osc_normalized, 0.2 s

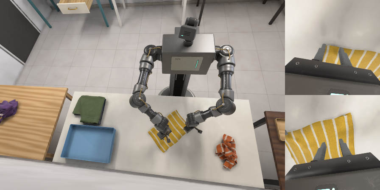R 603 -125 887, 13 11 -99, 66 -75 1, 43. L 517 80 836, 5 6 -100, 67 -74 -1, 43. Base. Camera 859 -123 2270, -41 -16 -90, -11 99 -12

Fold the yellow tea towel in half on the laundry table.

[-0.209, 0.008, 0.027, -0.037, 0.027, 0.000, 0.22, 0.001, -0.001, 0.010, -0.011, 0.013, -0.001, 0.22, 0.000, 0.000, 0.000]
